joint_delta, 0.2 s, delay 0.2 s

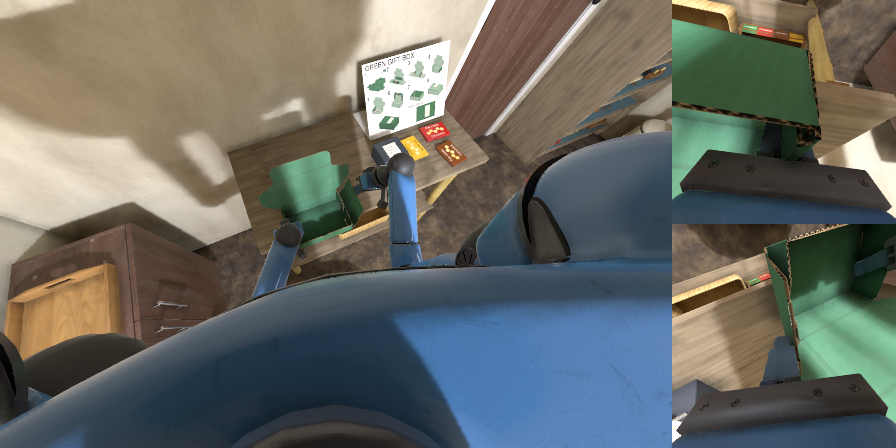R joints 14 0 112 29 -99 -9, 479 -206 927, 29 43 -86, -11 90 41, 0. L joints -32 -9 102 -19 -71 41, 445 70 822, 49 6 -87, -12 99 0, 13. Torso joints 734. Base. Head -16 67. Camera 84 -16 1635, 38 -11 -92, -28 -96 0

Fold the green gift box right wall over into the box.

R330490555303505575540 L499501491494510507491 B500500500
